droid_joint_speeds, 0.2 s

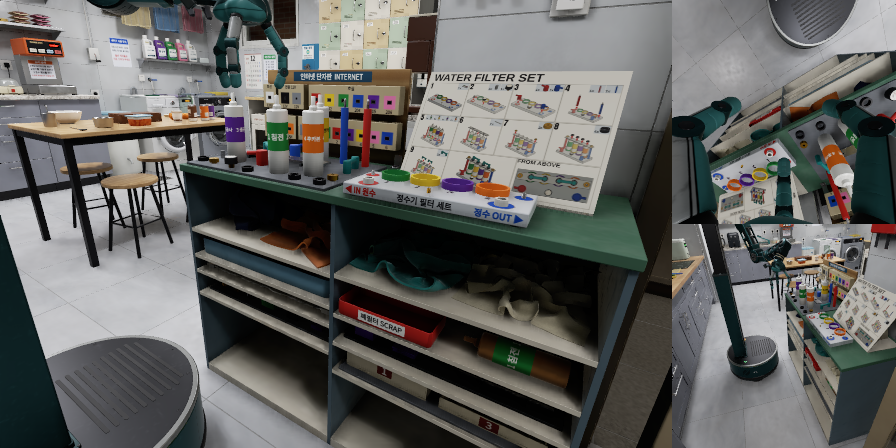R joints 50 20 94 -44 -114 -99, 276 -343 993, 0 0 -100, 87 50 -1, 104, tips 0 -64 153, 51 29 153, -51 29 153. Torso joints 825. Base. Camera -231 -885 983, 78 52 -35, 56 -83 2

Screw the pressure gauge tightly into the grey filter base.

[-0.74, -0.20, 0.39, -0.01, 0.09, -0.41, 0.42, 0.000, 0.023, 0.000, -0.031, -0.020, 0.000, 0.031, -0.020, 0.000, 0.000, 0.000, 0.000, 0.00]
